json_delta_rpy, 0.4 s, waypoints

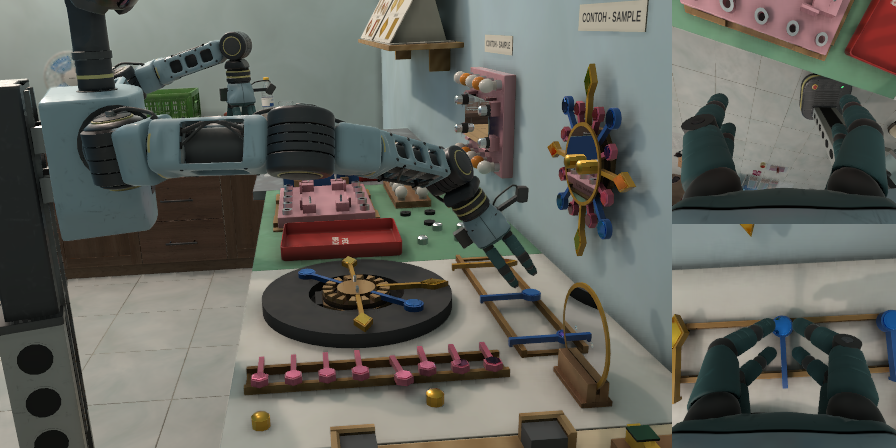R 695 -333 66, 53 -19 -82, -33 -94 0, 17, tips 19 -16 131, 19 17 131, -19 17 131, -19 -17 131. L 383 394 227, 0 0 -100, 0 -100 0, 112, tips 19 66 131, 19 -66 131, -19 -66 131, -19 66 131. Base. Camera 53 -1240 488, 31 90 -29, 94 -34 -4

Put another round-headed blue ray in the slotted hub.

{"right": {"position": {"x": 11.2, "y": -1.6, "z": -3.7}, "rotation": {"roll": 0.1, "pitch": -0.6, "yaw": 3.0}, "index": {"index_x": 0.0, "index_y": 0.1, "index_z": 0.4}, "middle": {"middle_x": 0.0, "middle_y": -0.1, "middle_z": 0.0}, "ring": {"ring_x": 0.0, "ring_y": 0.6, "ring_z": 0.1}}, "left": {"position": {"x": -0.4, "y": 0.2, "z": 0.0}}}
